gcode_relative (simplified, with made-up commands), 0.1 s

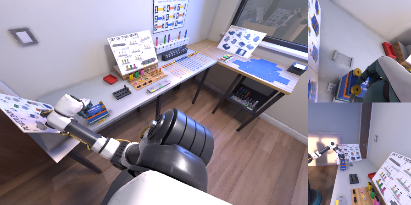R 534 -303 103, 1 -4 -100, 71 -70 3, 13, tips 16 27 125, 15 66 126, 7 45 71, -10 42 63, -21 41 56. Base. Head -69 47. Camera 38 -77 647, 22 -63 -74, -93 -36 3

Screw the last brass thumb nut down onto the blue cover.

G91 G1 X0.0 Y0.0 Z0.0 A0.0 B0.0 C0.0 S13.2
M100 (thumb) -5.9 2.3 0.0
M100 (index) 6.7 -2.9 0.0
